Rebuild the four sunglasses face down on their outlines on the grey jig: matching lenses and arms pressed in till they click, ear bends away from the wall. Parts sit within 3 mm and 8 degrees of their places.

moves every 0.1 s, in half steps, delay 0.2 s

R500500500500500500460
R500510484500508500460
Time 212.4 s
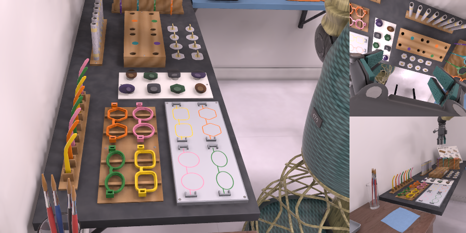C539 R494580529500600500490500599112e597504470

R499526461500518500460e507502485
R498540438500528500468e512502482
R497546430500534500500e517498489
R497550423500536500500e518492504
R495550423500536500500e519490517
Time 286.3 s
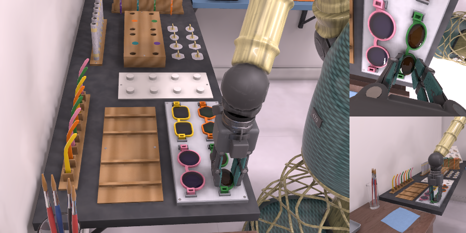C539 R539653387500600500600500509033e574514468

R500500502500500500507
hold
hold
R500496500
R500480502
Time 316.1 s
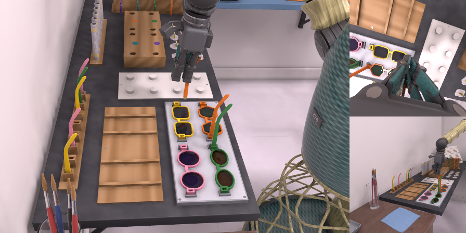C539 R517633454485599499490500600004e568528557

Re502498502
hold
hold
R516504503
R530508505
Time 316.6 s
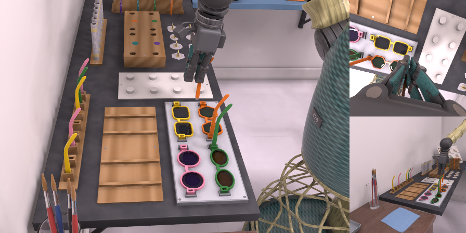C539 R522633454486599499490500600004e569528557

R526512504
R512514501
R502518498
R500520500e488508499
R500522500498502500500
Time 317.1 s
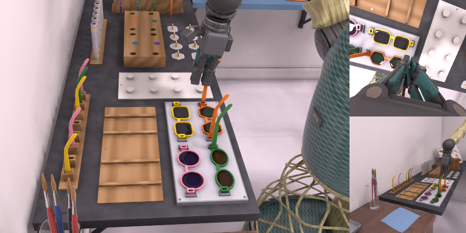C539 R526637455486599499490500600004e570527557

R500522500
R502520500
R502520498
hold
hold
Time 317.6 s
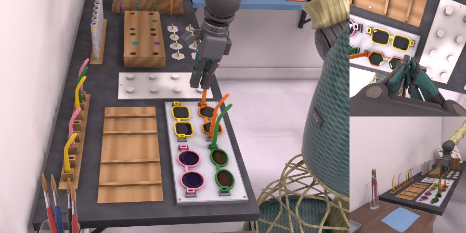C539 R526638455487599498491500600004e569528558

R502510500
R502502500500500502514
R502500498
hold
hold
R494498501
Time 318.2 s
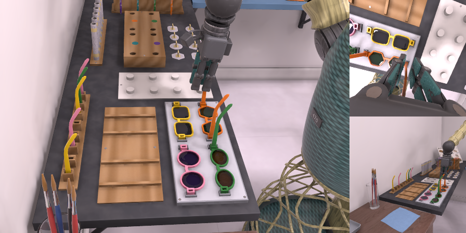C539 R526638455486599498491500600020e570528557

R467500499e483508494
R436500494e466514488
R410502490e455520482
R395502491e450524476
R391504492e450526475
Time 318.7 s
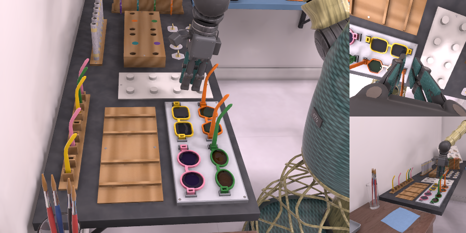C539 R514638454486599498491501600020e563530555

R390504490e449526470
R390504490e450526468
R390504490e450528468
R392506490e450530466
R392506490e451532464
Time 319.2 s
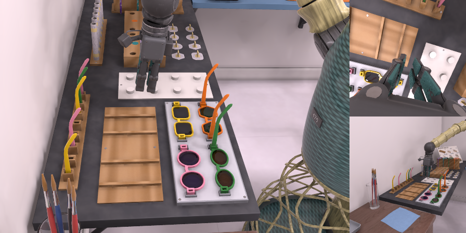C539 R481640451487599498491500600020e549538548

R392504490e451532462
R390502490e450534458
R398502489e455534461
R410500490e461532463
R426498494e468526468
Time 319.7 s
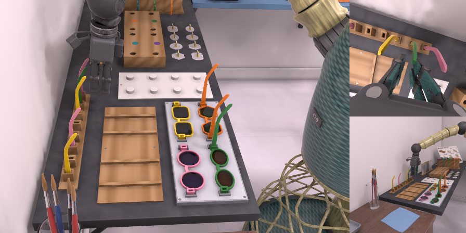C539 R454641448487599498491501600020e536547537

R444498494e477518474
R468498495e487510485
hold
hold
R502498500
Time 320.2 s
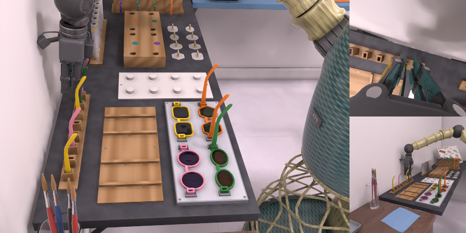C539 R442641447486599498491501600020e530552532

R500500500500500500480
hold
hold
hold
R502494500
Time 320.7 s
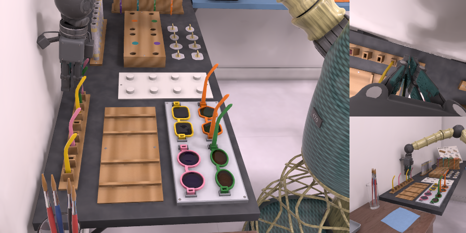C539 R442641447486599498491501600004e530552532

R500474500
R500452500
R502446500e511484498
R506456499e510486502
R531476501e519482515
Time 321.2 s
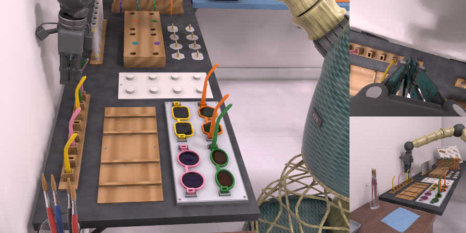C539 R442631447486599498491501600004e532549532

R563494502e529476527
R588500493e537470527
R595498476e535466516
R588502448e523468487
R572502426e509474461
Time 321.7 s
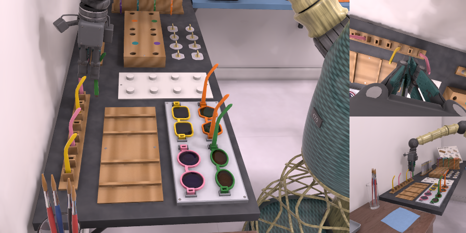C539 R459630445485599498491501600004e540542537

R564504414502498498500e502478447
R563502410e501480441
R563502410e503480439
R561502411e503480439
R563502412e504482437
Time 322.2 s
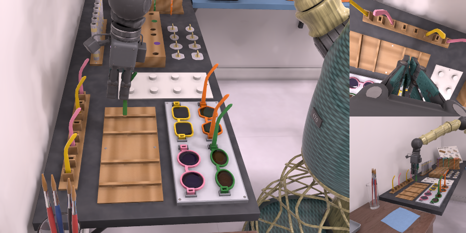C539 R480631421486599499490499600004e542535523

R563504412e505484433
R563504412e507486432
R561502411e508486430
R563502412e510488428
R563502412e512490427
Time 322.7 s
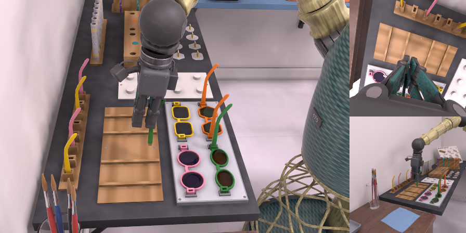C539 R495631399486599499490499600004e544530504

R568502415e516490430
R574502426e520486439
R588504448e527480455
R595506470e533476473
R582504490e531478491
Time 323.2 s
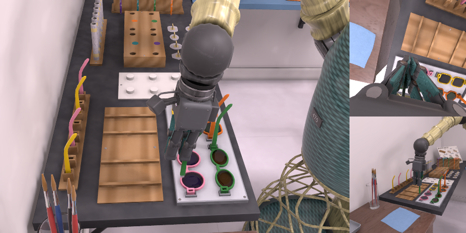C539 R515633379486599499490499600004e550526486

R561502501e523484499
R532502503e509492504
hold
R500500500
hold
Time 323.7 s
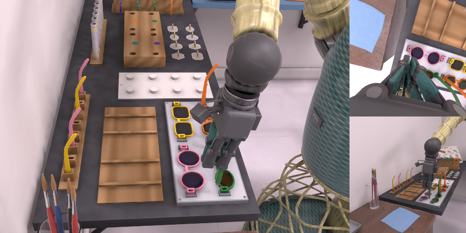C539 R529633378486599499490500599004e555522484

R502500500
R516502503
R528506504
R524510503
R510514500
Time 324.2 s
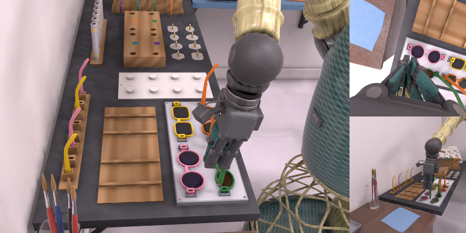C539 R532634378486599499490500600004e557521484

R502520500
R500520500e491506494
R502522500e491508494
R500524500e496506489
Re498504491
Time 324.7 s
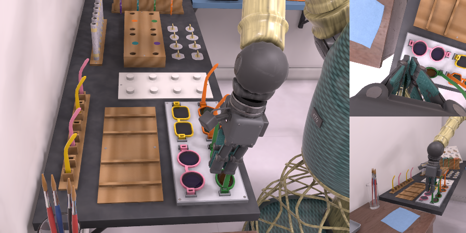C539 R534638378486599498490500600004e556522483

hold
R500520502
hold
R500518502
R500510502
R500500502502500500514
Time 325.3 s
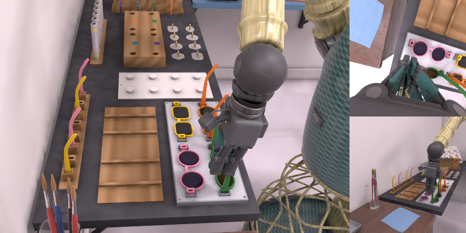C539 R534638378486599498490500600004e556522483

hold
R500498500
R502498498500500502500
R496498499
R466500496e483512502
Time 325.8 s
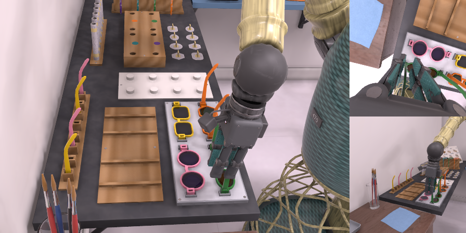C539 R534638378486599499490500600020e556522482

R433500495e467526503
R407502495e458532503
R394502499e454536504
R390502508e455538508
R389504518e458538513
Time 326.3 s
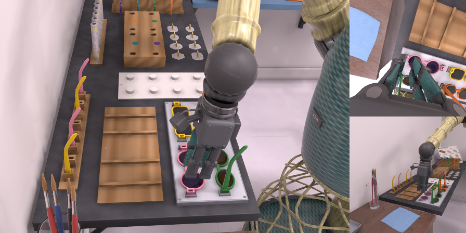C539 R515638377486599499490500600020e548528483

R390506523e460538516
R390506523e460538514
R390506525e460540512
R390504523e463540508
R389504518e464544498
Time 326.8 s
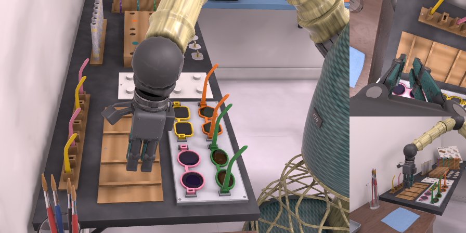C539 R482640383487599499490500600020e536540487

R389504510e463548490
R397502502e466548480
R405500493500498502500e472546471
R424500491e476540470
R444500494e484530478
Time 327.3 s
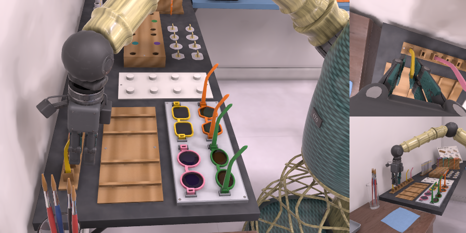C539 R454640385487599499490500599020e526553484

R470498497e492514488
R492498498
R500498498
hold
R500500500500500500480
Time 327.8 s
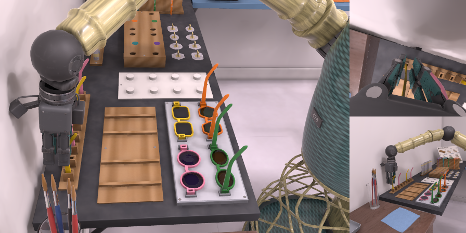C539 R448640384486599498490500599020e524557481

hold
hold
hold
R500496500
R500476498
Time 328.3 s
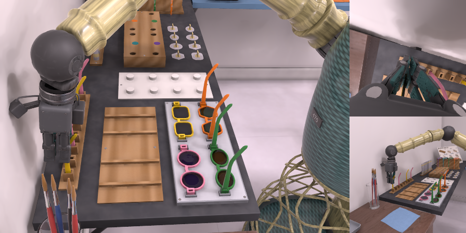C539 R448640384486599499490500599004e524557481

R500454498
R502448498
R506456499e509484504
R530474503e513478515
R560492507e521466527
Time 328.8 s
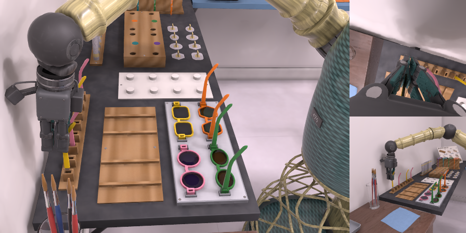C539 R449630384486599499490500599004e526553481

R584500519e528452541
R593500533e531448554
R586502554500502498500e532452569
R576504572e532460579
R568504583e532466585
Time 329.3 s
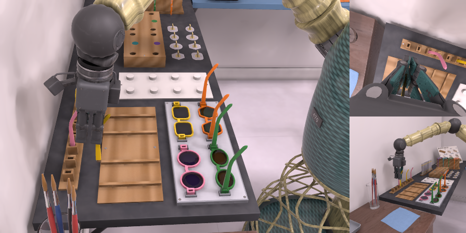C539 R469630391485599499490500600004e534541493

R565506586e534468586
R570506581e535470580
R576506572e539470572
R586506556e543470557
R590504539e542472542
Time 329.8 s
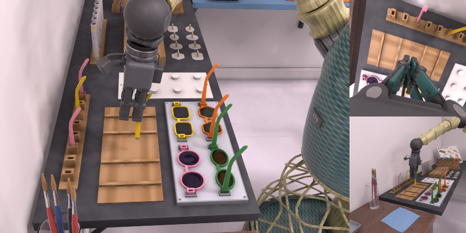C539 R488632413485599498490500600004e544531516

R582504520e534476524
R559502509e522484511
R530502503500502498500e509492504
R510502500
hold
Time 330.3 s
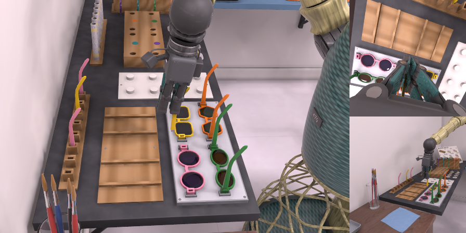C539 R506632419485599499491500600004e552526522

hold
R516502500500498500500
R531508501
R524512501
R512514501
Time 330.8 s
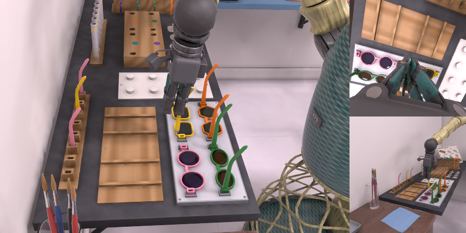C539 R510634419486599499490500600004e554525522

R502518500
R500520500e488510497
R500522500
R500522500
R500520500
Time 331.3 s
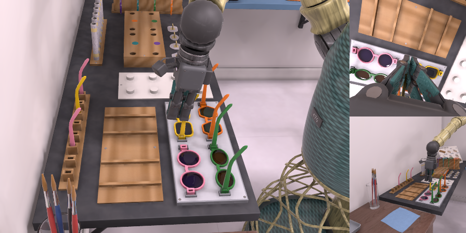C539 R511638419486599499490500600004e552526521

hold
hold
R502510502
R502502500500500500514
R500500500
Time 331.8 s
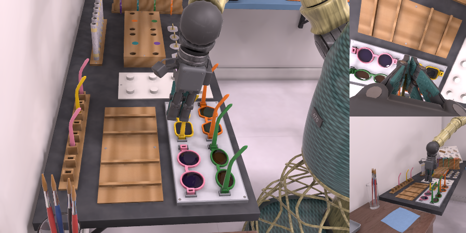C539 R511638419486599498490500600004e552525521

hold
R500498500
R496498499
R472500498
R442500495e473522494
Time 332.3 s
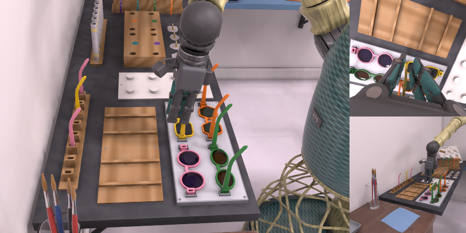C539 R511638419486599499490500600020e553525521

R416502489e459532489
R403504484e457534480
R401506476e456536468
R403508468e454538459
R404510464e455540453
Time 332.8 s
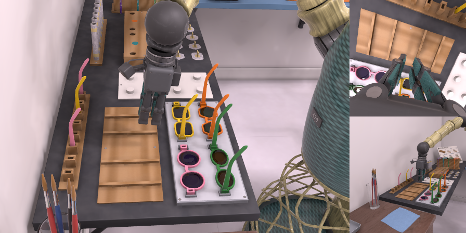C539 R486638415487599499490500600020e542534517

R404510462e458542452
R403506466e459544454
R401504474e460544458
R407504483e465540463
R418502490e472536471
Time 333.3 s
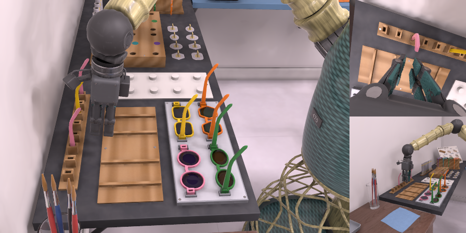C539 R462640407487599499490500600020e530546504

R434498491e479530475
R450498493e484524480
R472498496
R490500500502498502500
hold
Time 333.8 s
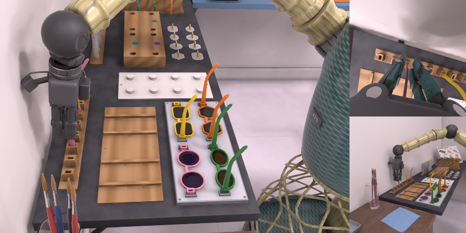C539 R446641405487599499490500600020e524554498

R502500500500500502500
hold
R500498500
R500498498500500500480
hold
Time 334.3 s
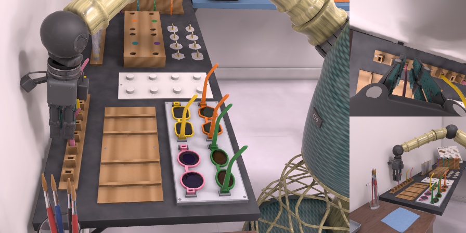C539 R446641405486599499490500599020e525553498

hold
hold
R500496500
R500476500
R500454500
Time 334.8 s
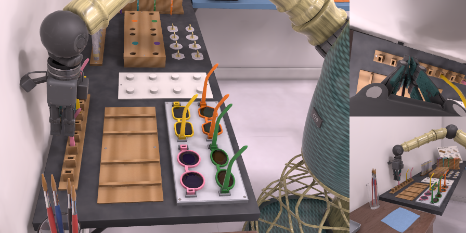C539 R446640405486599499490500599004e525553498

R500446498
R506454499e507488504
R532478503
R562494506
R589498506e533458534
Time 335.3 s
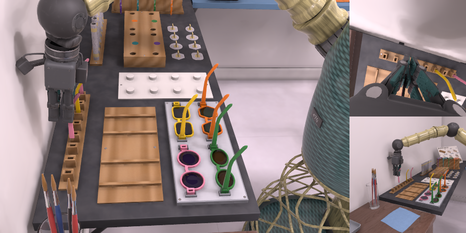C539 R450630405486599499490500600004e528548500

R603500507e537458537
R607504508e538458533
R607506506e537460529
R609506506e537462525
R607508506e538464521
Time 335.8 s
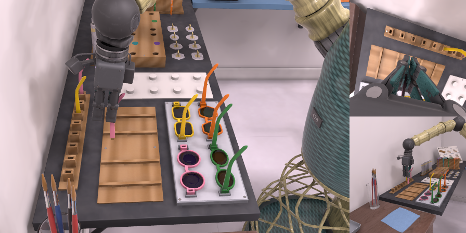C539 R479631407485599499490500599004e538536508

R607508508e539466519
R603506507e537468517
R585504507500502498500e532474513
R560502505
R533502501
